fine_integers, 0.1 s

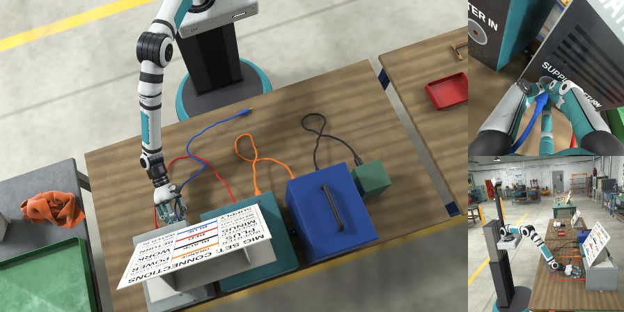R 819 -343 83, 92 5 -38, -6 -96 -28, 12, tips 0 -12 146, 8 -2 144, 6 10 145, -10 16 146, -18 -8 145. Base. Camera 1150 -77 1490, -34 1 -94, 30 95 -10
81870,-34252,8342,-24385,3081,-16167,1166,0,-1168,14611,846,-229,14410,571,1001,14548,-963,1553,14570,-1783,-790,14531,0,0,0

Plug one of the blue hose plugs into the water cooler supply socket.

82246,-34284,8305,-24385,3072,-16174,0,0,-149,14012,-181,77,13721,-135,-215,13733,-263,335,13860,-594,-231,13823,-1,-11,-1
